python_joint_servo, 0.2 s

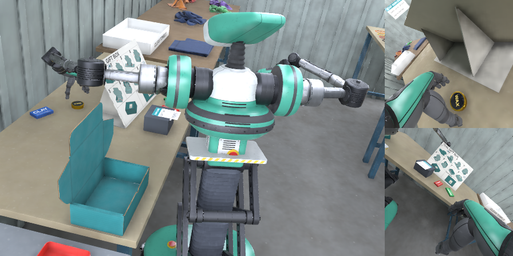R joints 78 85 -66 119 124 -59 -51, 422 -220 950, 4 17 -98, 26 95 18, 86, tips 15 -4 125, 21 97 126, 4 97 126, -12 98 121, -27 98 106. L joints 56 92 -58 61 136 -75 -87, 401 622 873, 0 -2 -100, -69 72 -2, 88, tips 15 4 125, 21 -98 125, 4 -99 126, -13 -99 122, -28 -97 106. Torso joints 204. Base. Camera -1238 320 1683, 86 -13 -50, -8 -99 12
right.servo_j([1.355, 1.491, -1.151, 2.073, 2.173, -1.033, -0.892])
right.gripper.move(0.086)
right.move_thumb(0.015, -0.004, 0.125)
right.move_index(0.021, 0.097, 0.126)
right.move_middle(0.004, 0.097, 0.126)
right.move_ring(-0.012, 0.098, 0.121)
right.move_little(-0.027, 0.098, 0.106)
left.servo_j([0.971, 1.614, -1.020, 1.056, 2.381, -1.310, -1.514])
left.gripper.move(0.088)
left.move_thumb(0.015, 0.004, 0.125)
left.move_index(0.021, -0.098, 0.125)
left.move_middle(0.004, -0.099, 0.126)
left.move_ring(-0.013, -0.099, 0.122)
left.move_little(-0.028, -0.097, 0.106)
torso.move(0.204)
base.move(0.000, 0.000, 0.000)

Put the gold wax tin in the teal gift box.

right.servo_j([1.354, 1.492, -1.151, 2.073, 2.174, -1.033, -0.893])
right.gripper.move(0.087)
right.move_index(0.021, 0.098, 0.125)
right.move_middle(0.004, 0.097, 0.125)
right.move_ring(-0.012, 0.097, 0.122)
right.move_little(-0.027, 0.099, 0.105)
left.servo_j([0.944, 1.592, -1.047, 1.041, 2.408, -1.269, -1.551])
left.move_index(0.020, -0.098, 0.125)
left.move_ring(-0.013, -0.098, 0.122)
left.move_little(-0.028, -0.099, 0.105)
